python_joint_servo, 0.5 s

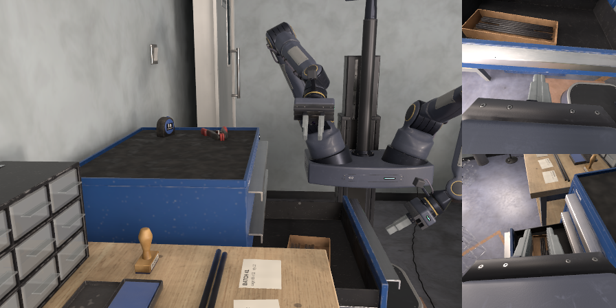R joints 20 14 28 107 98 -27 67, 582 -256 1028, 79 -9 -61, -11 -99 0, 28. L joints 2 65 -3 94 61 43 32, 477 -5 715, -2 -81 -58, -100 2 0, 0. Torso joints 441. Camera 1728 -350 1252, -97 -11 -24, -11 99 -2
right.servo_j([0.346, 0.250, 0.491, 1.869, 1.705, -0.474, 1.171])
right.gripper.move(0.028)
left.servo_j([0.031, 1.135, -0.045, 1.632, 1.060, 0.752, 0.567])
left.gripper.move(0.000)
torso.move(0.441)

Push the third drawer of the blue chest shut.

right.servo_j([0.346, 0.250, 0.490, 1.870, 1.702, -0.474, 1.173])
left.servo_j([0.049, 1.202, -0.012, 1.603, 1.099, 0.713, 0.523])
